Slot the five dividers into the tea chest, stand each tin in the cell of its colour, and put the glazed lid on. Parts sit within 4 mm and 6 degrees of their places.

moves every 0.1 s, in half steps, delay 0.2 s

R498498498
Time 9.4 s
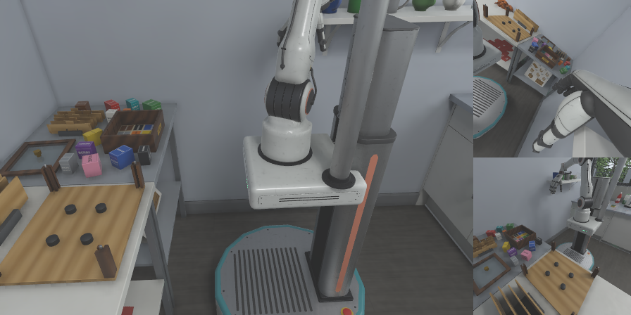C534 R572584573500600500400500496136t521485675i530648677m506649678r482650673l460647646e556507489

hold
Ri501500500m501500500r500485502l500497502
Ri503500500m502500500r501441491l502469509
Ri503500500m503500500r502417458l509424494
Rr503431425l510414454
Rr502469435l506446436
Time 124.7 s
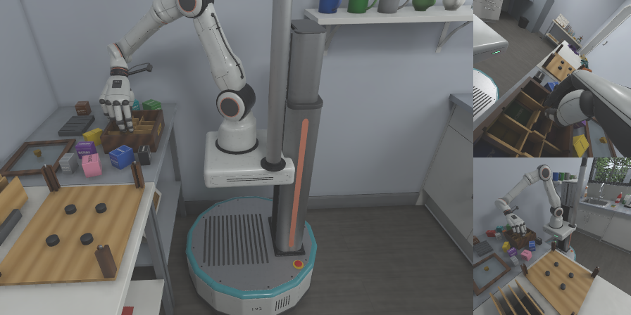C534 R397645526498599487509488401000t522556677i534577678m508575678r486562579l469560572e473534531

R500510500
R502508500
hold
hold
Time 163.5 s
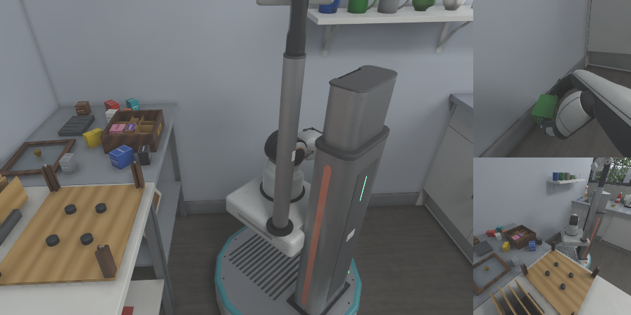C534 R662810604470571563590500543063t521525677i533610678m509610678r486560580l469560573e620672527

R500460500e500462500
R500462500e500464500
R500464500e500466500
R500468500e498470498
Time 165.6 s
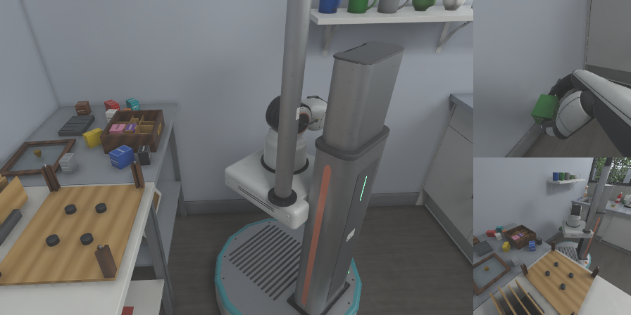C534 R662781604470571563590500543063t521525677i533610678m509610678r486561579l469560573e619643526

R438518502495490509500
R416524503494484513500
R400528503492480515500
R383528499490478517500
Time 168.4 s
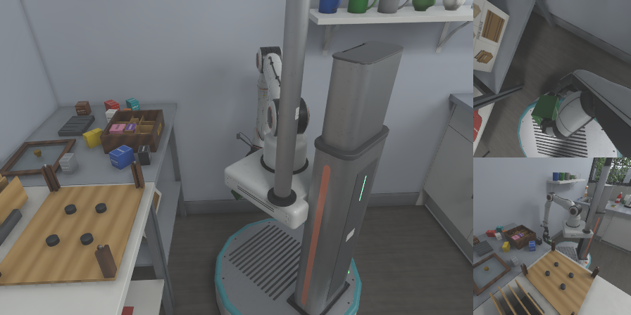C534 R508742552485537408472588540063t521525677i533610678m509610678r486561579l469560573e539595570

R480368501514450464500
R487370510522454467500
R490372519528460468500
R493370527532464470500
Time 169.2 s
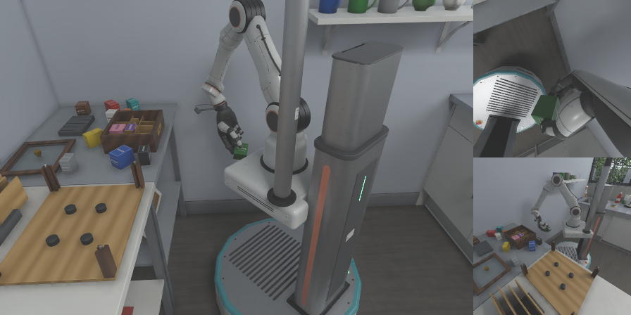C534 R506687559558555440488578561063t521525677i533610678m509610678r486561579l469560573e514546529

R512368549549484488500
R516370548551488492500
R522372546552490495500
R524374543550490498500
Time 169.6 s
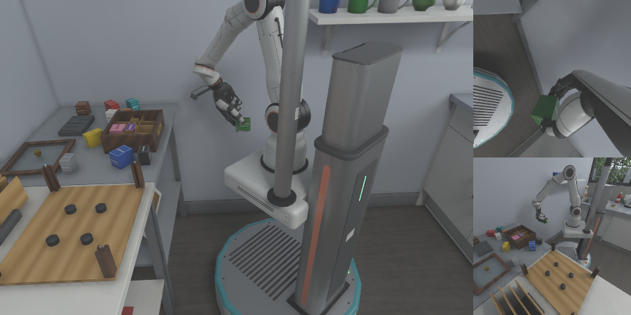C534 R508660571569567472484551584063t521525677i533610678m509610678r486561579l469560573e525532506

R527382539548492500500
R528398531542496501500
R525416523534498500500
R518438518524498499500
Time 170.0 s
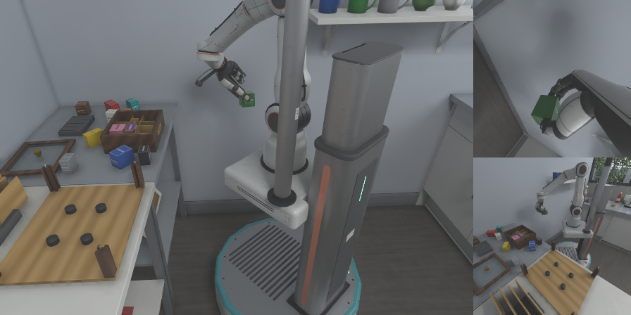C534 R512637580569572500479520596063t521525677i533610678m509610678r486561579l469560573e542527487

R513462510516500500500
R509480505508500499500
R502490504
R500496502
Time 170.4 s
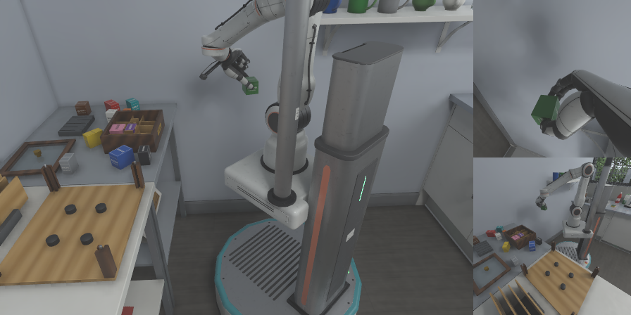C534 R517623585568572515478501598063t521525677i533610678m509610678r486561579l469560573e551527479

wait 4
R502500500
hold
hold
R502498500
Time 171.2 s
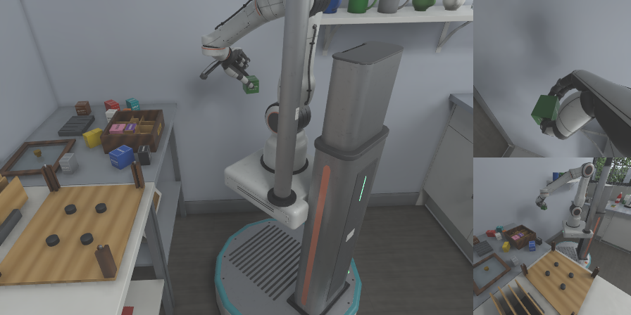C534 R517622585568571515478500598063t521525677i533610678m509610678r486561579l469560573e551527479

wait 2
B502499505
B507497515
B512494526
B516492536
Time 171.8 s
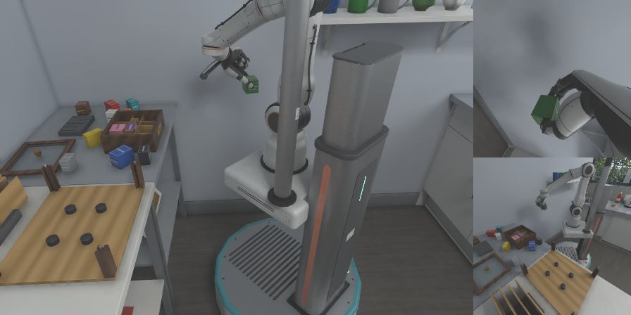C534 R516622585568572516477500597063t521525677i533610678m509610678r486561579l469560573e551527479

B520490545
B524489554
B528488561
B531486568
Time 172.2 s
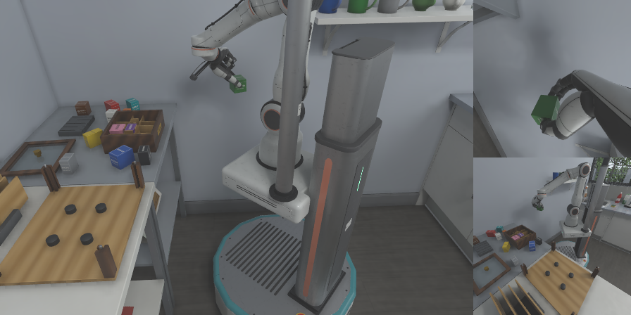C534 R500622588566572524465500594063t521525677i533610678m509610678r486561579l469560573e548527485

B533485573
B534485576
B535485578
B535485578
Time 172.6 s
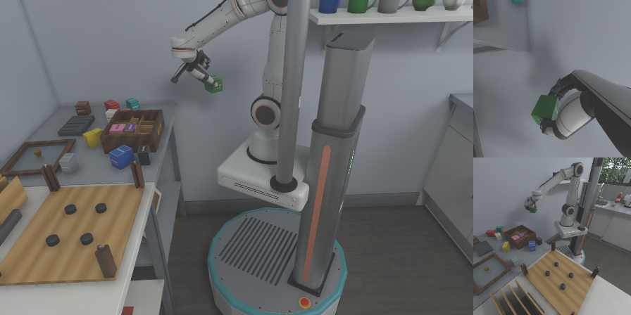C534 R472622588559571537446500584063t521525677i533610678m509610678r486561579l469560573e541527497

B535485578
B534485575
B532486572
B530487566
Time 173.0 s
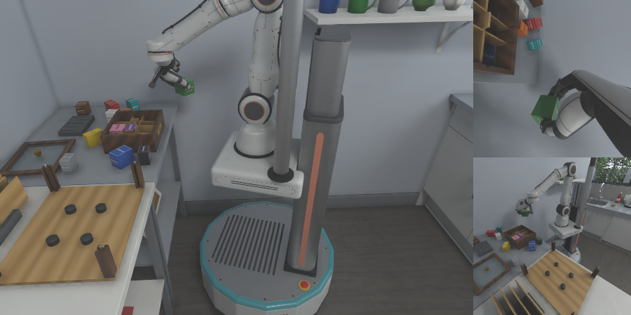C534 R441622580549571550428500569063t521525677i533610678m509610678r486561579l469560573e529527508

B527488559
B523489552
B519491543
R502498500500500502500 B515493533
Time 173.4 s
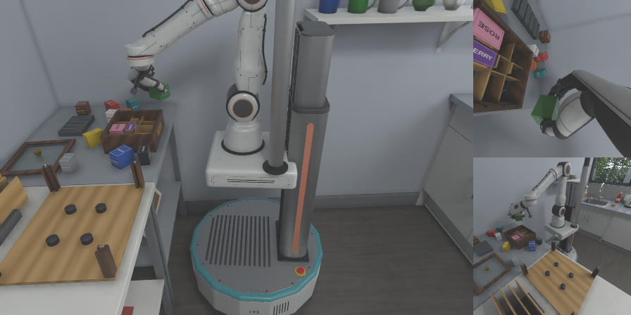C534 R417622569538571559416500554063t521525677i533610678m509610678r486561579l469560573e517527515

B510495523
B505498512
hold
hold
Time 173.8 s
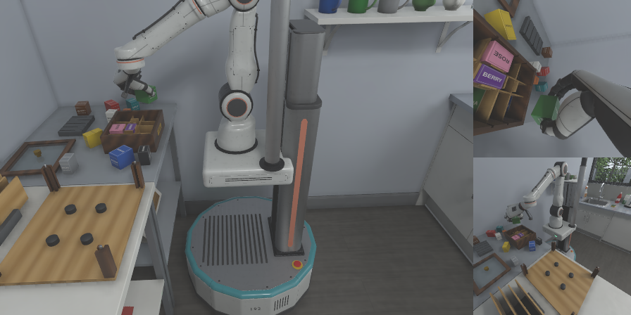C534 R407622562533571562412500547063t521525677i533610678m509610678r486561579l469560573e510527518

hold
hold
hold
R499498510
R499500524
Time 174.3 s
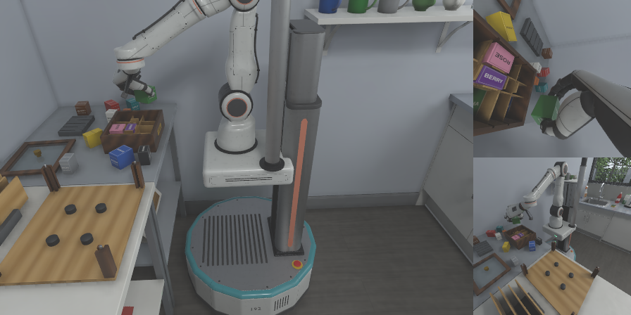C534 R407622562532572562411500546063t521525677i533610678m509610678r486561579l469560573e510527518

R498508549
R499524571498500502500
R498554593
R497584603
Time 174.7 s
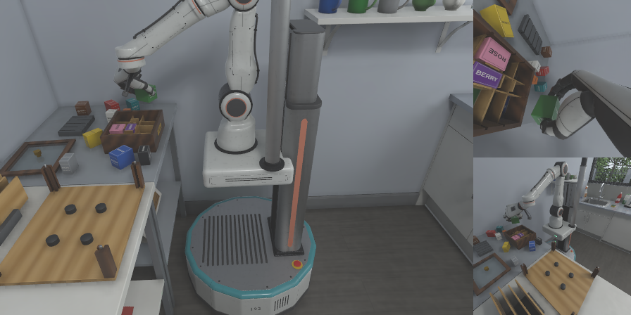C534 R406623567532572562411500546063t521525677i533610678m509610678r486561579l469560573e510527518

R496602595500498502500
R498602579
R501576552
R502548528
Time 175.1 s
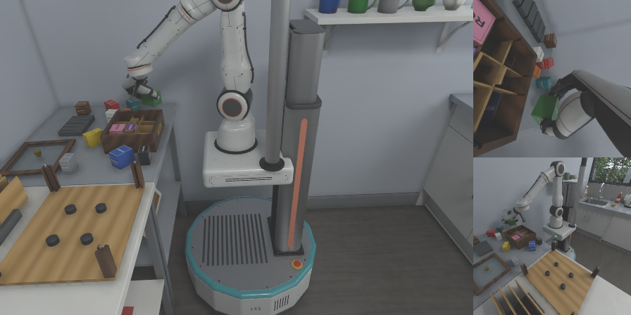C534 R405639588533573560412501547063t521525677i533610678m509610678r486561579l469560573e497527519

R499520510
R500506502
R502500500
R502498500500500502500
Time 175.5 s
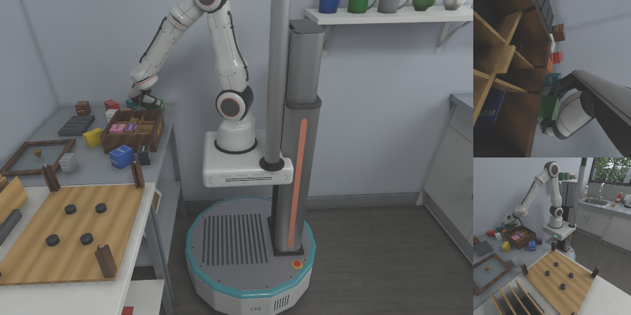C534 R405651596532573561411500546063t521525677i533610678m509610678r486561579l469560573e487529523

hold
hold
R500500500
R500504500
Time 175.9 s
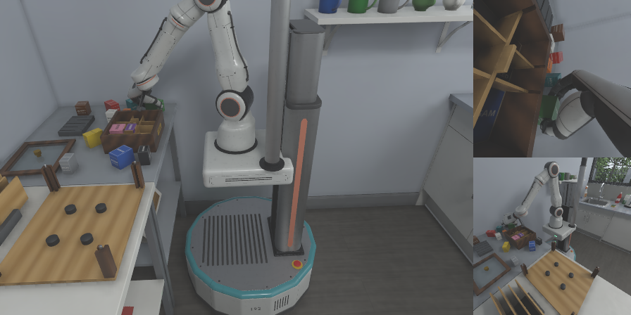C534 R405652596531573561411499546063t521525677i533610678m509610678r486561579l469560573e487529523

R502508500
R502510500
R500510500
R500508500t501513498i499493499m500493498
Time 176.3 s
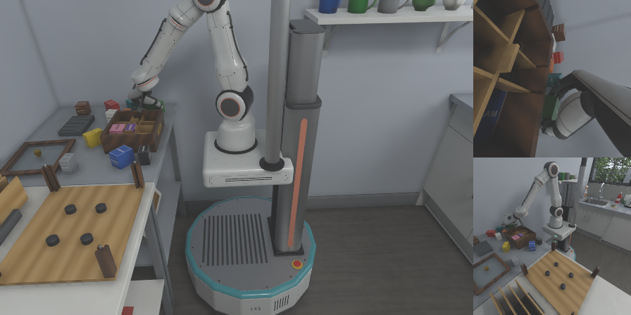C534 R405653596531573561411499546063t521525677i533610678m509610678r486561579l469560573e486529523

Rt500502500i500499500m500499500
Rt500499500i500501500m500501500
Rt500499500i500502500m500502500
Rt500499500i500502500m500502500
Rt500498500i500503500m500502500
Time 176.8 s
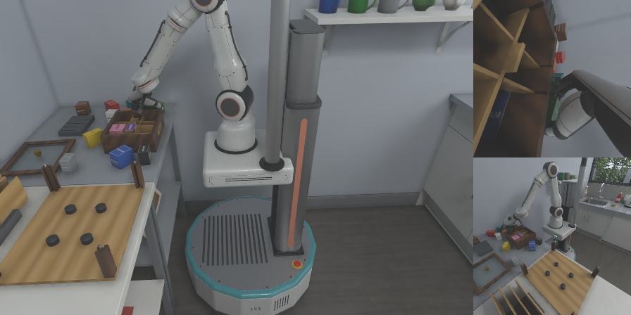C534 R405654596531573561411499546067t521523677i533611678m509611678r486561579l469560573e485529523

Rt500492500i500507500m500507500r500499502l501498503
Ri500505500m500506500r500499505l501497504
Rm500503500r500496507l501497508
Rr500498508
Rt501500500r500500506l500500505
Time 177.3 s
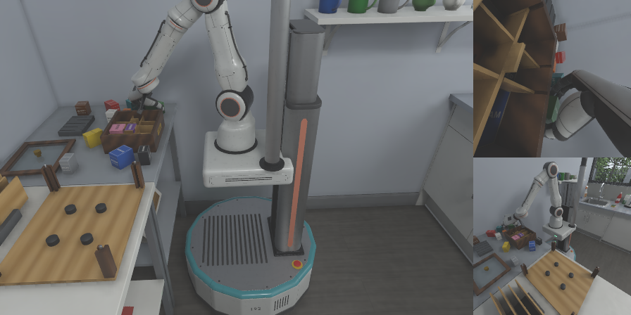C534 R405654596531573561411499546077t521518677i533617678m509616678r486560581l469558574e485529523

Rr500500506l500500502
Rr500500503l500500503
Rr500500503
Rr500500502l501500502
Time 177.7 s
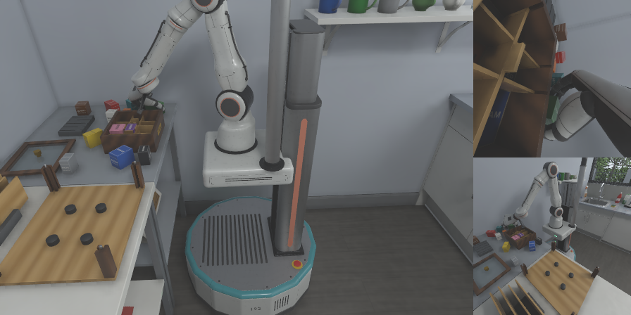C534 R405654596531573561411499546081t521515677i533618678m509618678r486558591l469556582e485529523

R502496500
R502488500
R500474500t500505500i500496500m500495500
R500454500498502500500i500495500
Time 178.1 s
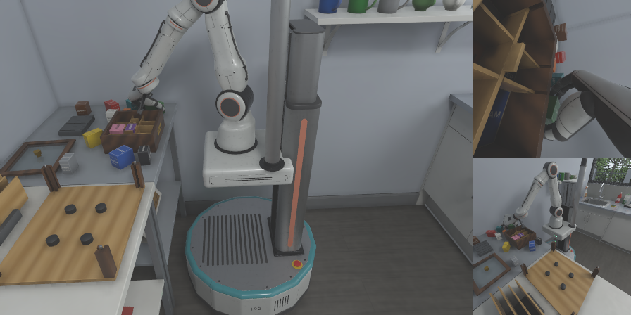C534 R405654596531573561411499546081t521515677i533618678m509618678r486557594l470556584e485529523

R500440502496510502500t500505500m500495500
R499438506491526507500t500503500r500500499
R497450508485542512500t499500500i500499500r499500500
R498466512480556517500t500503500i500497500m500498500r500500499
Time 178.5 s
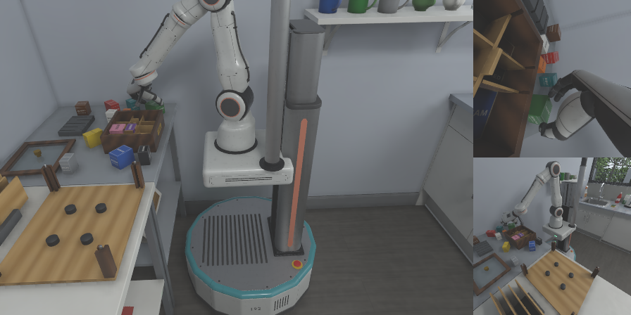C534 R405645596532574559413499549072t522520677i533613678m509613678r486557594l470556584e491528521

R500482514478566521500t500501500i500499500m501500500r500499500
R502492514479570527500r500499500
R504500514483572528500t500499500m500501500r500500501
R506506513490570530500
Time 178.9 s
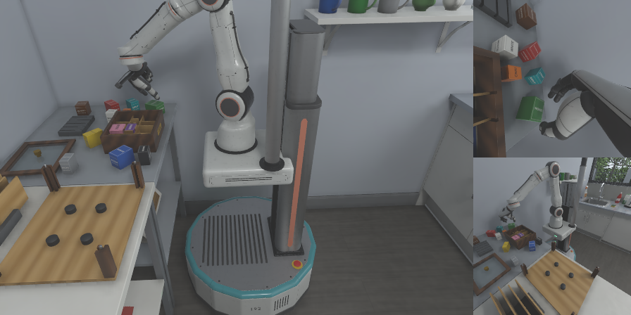C534 R405638597540585533439498579068t521522677i533611678m509611678r486557593l470556584e488528523

R507512511494570531500
R509516511498570532500
R511516509502568532500
R511514505506564530500
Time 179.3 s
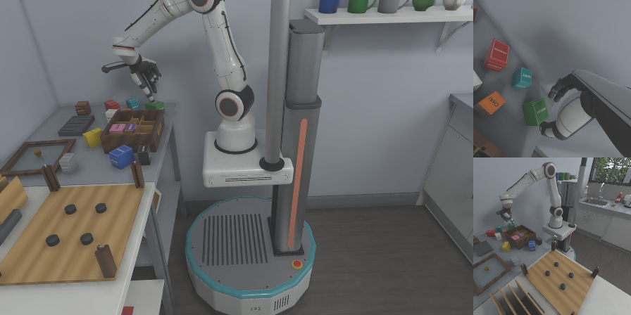C534 R406640598530595507482498598069t521521677i533612678m509612678r486557594l470556585e482530526

R508512503507554523500
R506508501506540517500
R504502501503522510500
R502500500501510504500
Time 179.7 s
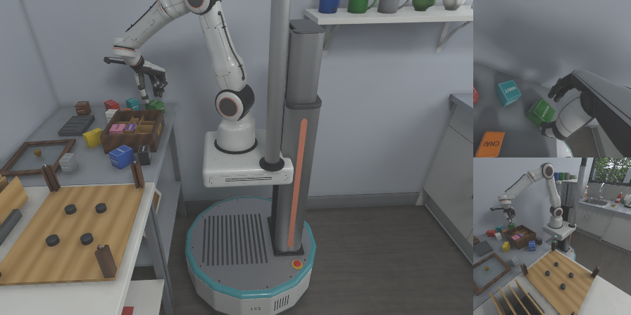C534 R407644599505600499537499593069t521521677i533612678m509612678r486557594l470556585e479531528

R502500500500502500500
hold
hold
R500498500
